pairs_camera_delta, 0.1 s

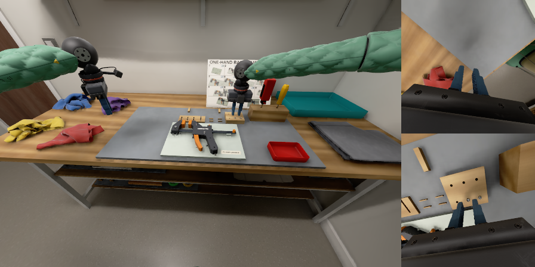R 190 -110 715, 0 78 63, 100 4 -5, 21. L -387 -98 563, 0 78 63, 45 56 -69, 21. Base. Head 3 38. Camera 435, 0 -78 -63

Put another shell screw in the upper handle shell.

R: position x=+0 y=+12 z=+9 | L: position x=+0 y=+0 z=+0 rotation rx=+0.0 ry=+0.0 rz=+0.1 | base forward=+0 left=+0 turn_left=+0.0
